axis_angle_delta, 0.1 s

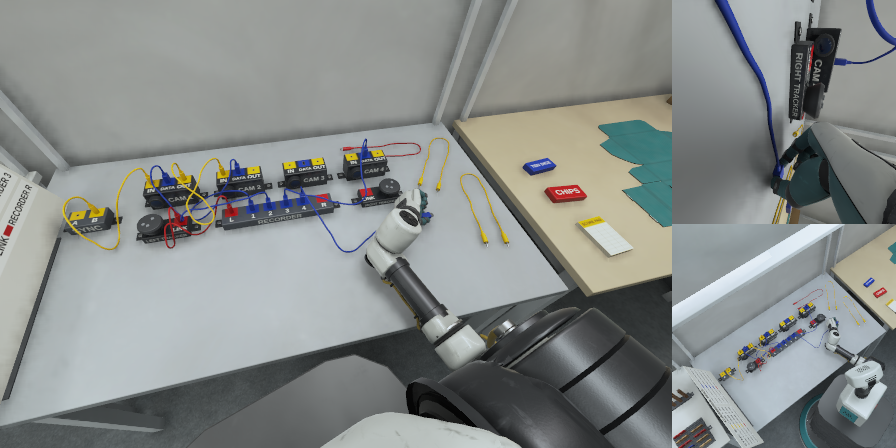R 404 -499 792, -15 -79 -59, 98 -19 0, 5, tips 15 32 124, 15 60 126, 7 43 73, -10 40 65, -21 39 59. Base. Head -29 50. Camera 87 -41 1403, 52 -31 -80, -48 -88 3

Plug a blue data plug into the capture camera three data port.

position: 0.0 0.0 0.0; gripper: 0.0; thumb: 0.1 0.8 -0.2; index: 0.1 -0.8 -0.3; middle: 0.0 0.0 -0.2; ring: 0.0 0.0 -0.3; little: 0.1 0.0 -0.3
base: 0.0 0.0 0.0
